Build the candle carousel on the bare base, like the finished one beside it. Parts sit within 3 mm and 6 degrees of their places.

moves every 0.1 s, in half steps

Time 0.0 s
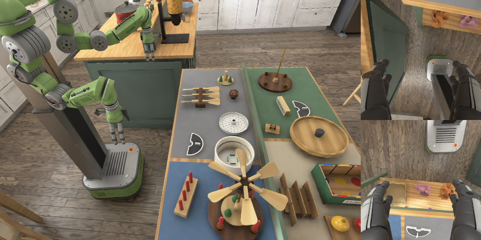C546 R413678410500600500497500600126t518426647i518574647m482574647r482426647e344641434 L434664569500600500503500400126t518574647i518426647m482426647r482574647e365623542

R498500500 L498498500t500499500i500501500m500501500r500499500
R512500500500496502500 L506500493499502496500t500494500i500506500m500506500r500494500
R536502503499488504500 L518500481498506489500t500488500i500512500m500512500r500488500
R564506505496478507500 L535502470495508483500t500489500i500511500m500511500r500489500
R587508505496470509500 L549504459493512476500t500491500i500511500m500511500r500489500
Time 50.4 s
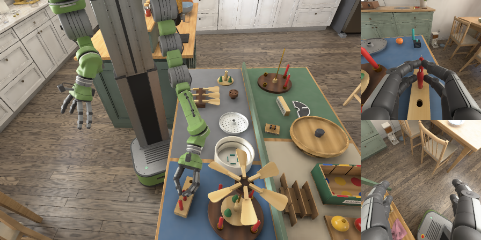C546 R376641396459579454425500566126t518426647i518574647m482574647r482426647e372627487 L486685333472544415405500531000t518508647i518494647m482485647r482512647e484639459

Lt500498498i500506497m500507498r500492498
Lr500493498
hold
hold
L500478502
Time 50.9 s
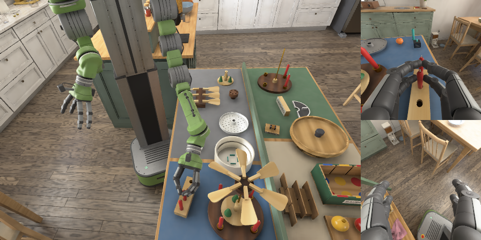C546 R376641396459579454425500566126t518426647i518574647m482574647r482426647e372627487 L486685333472544415405500531000t518508646i518495646m482486647r482512647e484639459

L500456502
L500438502
L503428507500500502500
L522428521500494502500e501504523
L545436538498488500500e503516537
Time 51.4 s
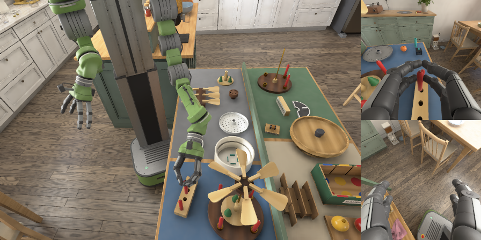C546 R376641396459579454425500566126t518426647i518574647m482574647r482426647e372627487 L490667336475544414404500528000t518508646i518495646m482486647r482512647e483639463

L565460554498484500500
L577482565496480501500t500498499i500504498
L584492570496478501500
L584494568496478499500
L582494568496478499500
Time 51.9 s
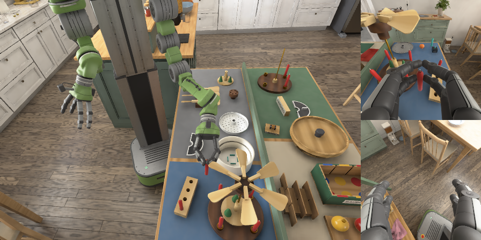C546 R377641396459579454425500566126t518426647i518574647m482574647r482426647e372627487 L512663354492541409400500509000t518508646i518495646m482486647r482512647e484645479

L582494568496476499500
L582494568498476500500
L582494568498476500500
L582494570496478499500
L579494571496478499500
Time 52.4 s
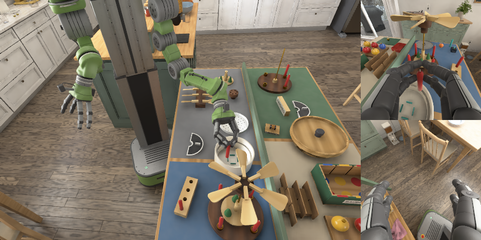C546 R377641396459579454425500566126t518426647i518574647m482574647r482426647e372627487 L535661373511539408401500488000t518508646i518495646m482486647r482512647e483648491

L575496574498478500500
L570496578500480500500
L565498583500482500500
L562498586500482500500
L559498590500482500500
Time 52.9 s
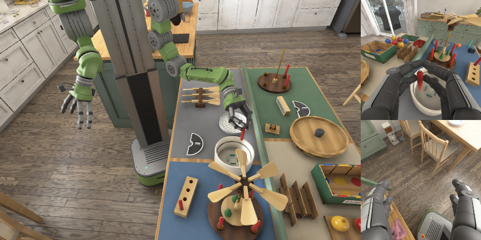C546 R377641396459579454425500566126t518426647i518574647m482574647r482426647e372627487 L554661395527538412405500470000t518508646i518495646m482486647r482512647e480649500

L557498589500482500500i500503499
L557500591502482500500
L557500591502484500500
L557500589502484500500
L557500589502484500500
